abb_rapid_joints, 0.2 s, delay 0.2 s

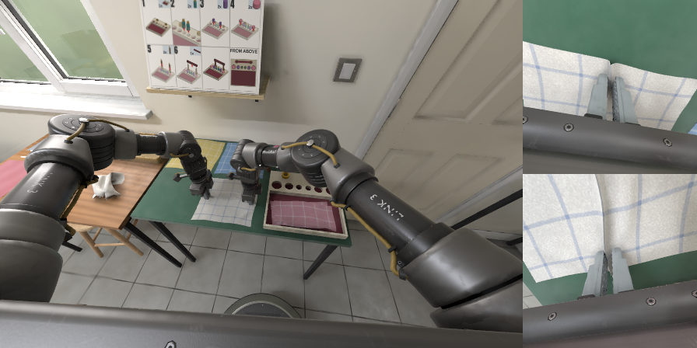R joints 83 -20 -124 50 -61 14 81, 540 68 793, 0 0 -100, 99 -10 0, 8. L joints 86 28 -120 81 -58 2 49, 560 270 793, 0 0 -100, 99 -10 0, 9. Torso joints 750. Base. Head 3 49. Camera 127 4 1444, 66 3 -75, 5 -100 0
T_ROB_R: MoveAbsJ [83.1,-19.6,-123.7,49.7,-61.0,14.2,81.0], vmax, fine, tool0;
T_ROB_R: g_MoveTo 8.5;
T_ROB_L: MoveAbsJ [86.3,27.7,-119.5,80.9,-58.4,1.5,48.6], vmax, fine, tool0;
T_ROB_L: g_MoveTo 8.5;
Set_torso [750.5];
Set_base [0.0,0.0,0.0];
Set_head [2.9,48.6];

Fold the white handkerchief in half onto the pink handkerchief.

T_ROB_R: MoveAbsJ [82.6,-20.2,-124.4,47.7,-60.9,15.5,80.1], vmax, fine, tool0;
T_ROB_R: g_MoveTo 3.5;
T_ROB_L: MoveAbsJ [86.0,27.4,-119.6,80.1,-58.1,1.7,48.2], vmax, fine, tool0;
T_ROB_L: g_MoveTo 4.7;
